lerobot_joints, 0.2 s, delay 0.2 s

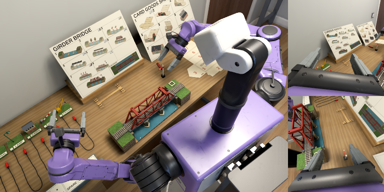R joints 96 56 79 94 115 69 -85, 542 -145 139, 2 72 -69, 100 -3 0, 80. L joints 21 0 -125 138 22 129 -101, 428 382 283, 90 -43 -9, -43 -83 -36, 94. Torso joints 738. Base. Camera -117 315 964, 53 -25 -81, -53 -84 -9
{"right_j1.pos": 96.2, "right_j2.pos": 56.3, "right_j3.pos": 79.1, "right_j4.pos": 93.7, "right_j5.pos": 115.2, "right_j6.pos": 69.4, "right_j7.pos": -84.5, "right_grip.pos": 85, "left_j1.pos": 20.6, "left_j2.pos": 0.1, "left_j3.pos": -125.3, "left_j4.pos": 137.9, "left_j5.pos": 22.2, "left_j6.pos": 128.8, "left_j7.pos": -100.9, "left_grip.pos": 100, "t1.pos": 737.8, "forward.pos": 0.0, "left.pos": 0.0, "turn_left.pos": 0.0}

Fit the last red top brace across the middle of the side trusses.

{"right_j1.pos": 84.4, "right_j2.pos": 47.8, "right_j3.pos": 83.1, "right_j4.pos": 65.7, "right_j5.pos": 126.2, "right_j6.pos": 73.8, "right_j7.pos": -105.4, "right_grip.pos": 85, "left_j1.pos": 20.6, "left_j2.pos": 0.0, "left_j3.pos": -125.3, "left_j4.pos": 137.9, "left_j5.pos": 22.2, "left_j6.pos": 128.8, "left_j7.pos": -100.9, "left_grip.pos": 100, "t1.pos": 737.8, "forward.pos": 0.0, "left.pos": 0.0, "turn_left.pos": 0.0}
